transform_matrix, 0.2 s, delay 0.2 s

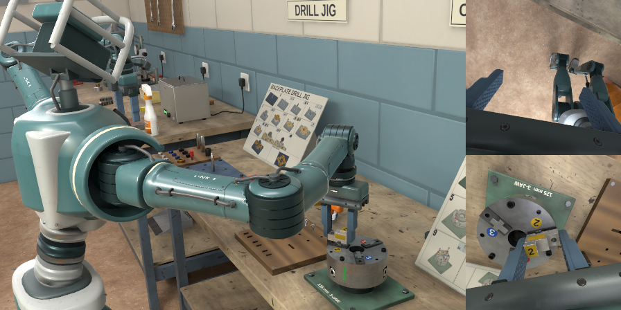R 453 -368 124, 0 1 -100, -36 93 1, 44. L 269 318 312, 0 0 -100, 0 -100 0, 110. Base. Camera -233 -1080 628, 50 81 -31, 84 -54 -7
right matrix: -0.932 -0.362 -0.003 0.453 -0.362 0.932 0.011 -0.368 -0.001 0.011 -1.000 0.124; gripper: 0.044
left matrix: 1.000 0.002 0.001 0.269 0.002 -1.000 -0.001 0.318 0.001 0.001 -1.000 0.312; gripper: 0.110
base: 0.000 0.000 0.000

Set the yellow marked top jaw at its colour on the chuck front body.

right matrix: -0.932 -0.362 0.000 0.453 -0.362 0.932 0.003 -0.368 -0.001 0.002 -1.000 0.116; gripper: 0.034
left matrix: 1.000 0.002 0.001 0.269 0.002 -1.000 -0.002 0.318 0.001 0.002 -1.000 0.312
